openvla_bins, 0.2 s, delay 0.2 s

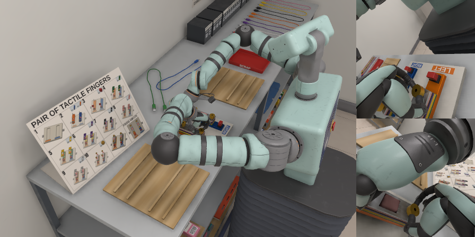R 18 25 1363, -1 73 68, -76 43 -48, 9, tips 14 24 91, 17 53 92, 5 38 53. L 92 53 1335, -1 73 68, -83 37 -41, 9, tips 15 -24 91, 15 -53 92, 5 -37 53. Base. Camera 1847, 1 -74 -68

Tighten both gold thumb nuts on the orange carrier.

128 130 128 126 134 134 0 127 120 134 127 136 134 128 128 128 128 129 128 128 134 135 0 127 136 133 127 121 133 128 128 128 128 128 128
